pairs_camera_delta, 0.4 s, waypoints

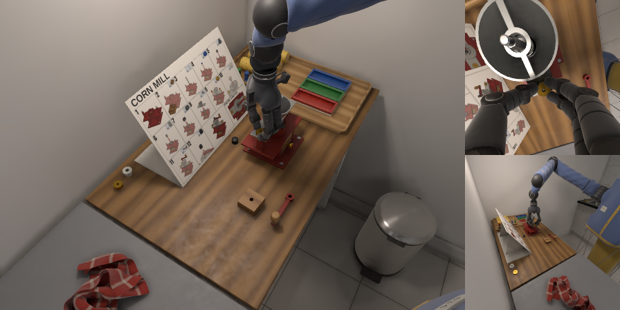R 81 -76 1009, 2 66 75, 55 62 -56, 13, tips 0 -20 175, 15 13 176, -15 19 178. Base. Camera 873, 0 -64 -77

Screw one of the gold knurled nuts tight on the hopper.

position x=+0 y=+0 z=+0 rotation rx=+0.0 ry=+0.3 rz=+0.3 grip=+4 thumb thumb_x=+0 thumb_y=-2 thumb_z=+0 index index_x=+0 index_y=+2 index_z=+0 middle middle_x=+0 middle_y=+3 middle_z=+0 | base forward=+0 left=+0 turn_left=+0.0
